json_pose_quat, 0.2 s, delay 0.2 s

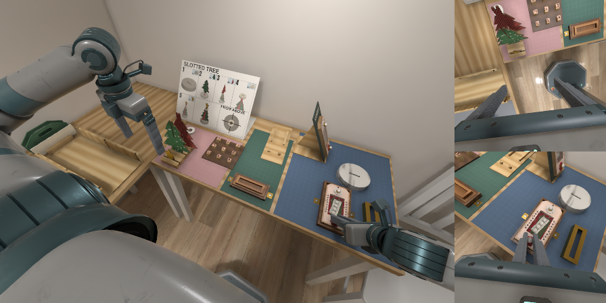R 507 -164 53, 49 29 -82, 51 -86 0, 14. L 325 460 263, 0 0 -100, 0 -100 0, 128. Base. Camera 120 41 670, 56 33 -76, 51 -86 0
{"right": {"position": [0.507, -0.164, 0.053], "rotation": [0.080, -0.920, -0.253, -0.288], "gripper": 0.014}, "left": {"position": [0.325, 0.460, 0.263], "rotation": [0.001, 1.000, 0.000, -0.001], "gripper": 0.128}, "base": [0.000, 0.000, 0.000]}

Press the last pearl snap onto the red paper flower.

{"right": {"position": [0.506, -0.164, 0.045], "gripper": 0.000}}
